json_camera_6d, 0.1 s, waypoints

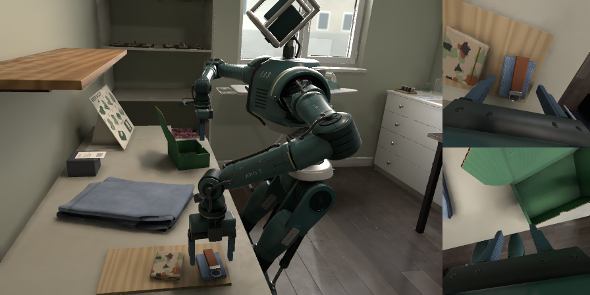R -85 -52 1457, -4 94 33, -13 -33 93, 55. L -25 284 877, -3 95 32, 97 -5 22, 88. Base. Camera 600, 4 -94 -33
{"right": {"position": [-0.085, -0.052, 1.457], "rotation": [-0.990, 0.004, -0.138, -0.132, -0.330, 0.935], "gripper": 0.055}, "left": {"position": [-0.025, 0.284, 0.877], "rotation": [-0.221, -0.322, 0.921, 0.975, -0.045, 0.218], "gripper": 0.088}, "base": [0.000, 0.000, 0.000]}

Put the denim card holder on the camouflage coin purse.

{"right": {"position": [-0.085, -0.051, 1.456], "rotation": [-0.990, 0.001, -0.139, -0.131, -0.334, 0.933], "gripper": 0.055}, "left": {"position": [-0.025, 0.286, 0.878], "rotation": [-0.223, -0.326, 0.919, 0.974, -0.041, 0.222], "gripper": 0.088}, "base": [0.000, 0.000, 0.000]}
